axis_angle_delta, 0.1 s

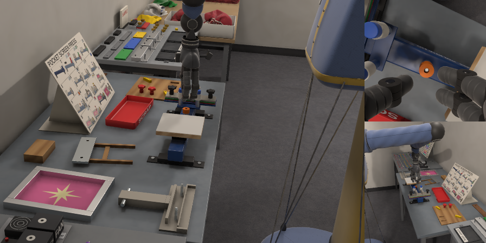R 604 71 151, 1 1 -100, -32 95 1, 29, tips 0 -27 176, 15 25 178, -15 25 178. Base. Camera 475 1714 801, 8 -90 -42, -99 -11 5

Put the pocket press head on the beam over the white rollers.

position: -0.1 -0.2 0.0; gripper: 3.0; thumb: 0.0 0.0 0.0; index: 0.0 0.0 0.0; middle: 0.0 0.0 0.0
base: 0.0 0.6 0.0
